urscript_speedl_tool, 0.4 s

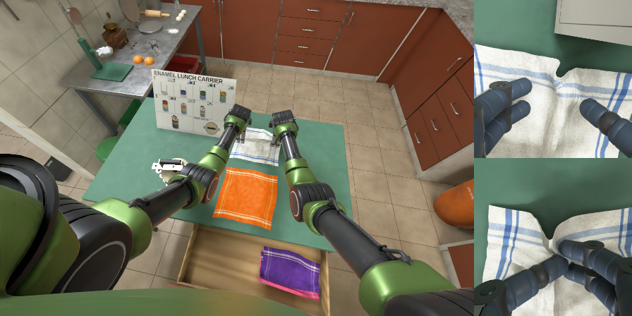R 190 797 594, 0 100 0, -20 0 -98, 0, tips 0 4 138, 12 13 144, -12 15 144. L 26 807 634, 0 100 0, 19 0 98, 43, tips 0 32 140, 12 -27 150, -12 -28 149. Base. Camera 1670, 0 85 53, 100 0 0

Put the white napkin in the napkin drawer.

speedl(in_tool([0.000, 0.000, 0.000, 0.00, 0.00, 0.00]), a=5) # right
rq_move(255) # right
set_thumb([0.000, 0.000, 0.000]) # right
set_index([0.000, 0.000, 0.000]) # right
set_middle([0.000, 0.000, 0.000]) # right
speedl(in_tool([-0.001, -0.001, 0.003, 0.00, 0.00, 0.00]), a=5) # left
rq_move(164) # left
set_thumb([0.000, -0.005, 0.004]) # left
set_index([0.000, 0.003, -0.003]) # left
set_middle([0.000, 0.003, -0.003]) # left
set_base([0.000, 0.000, 0.000])
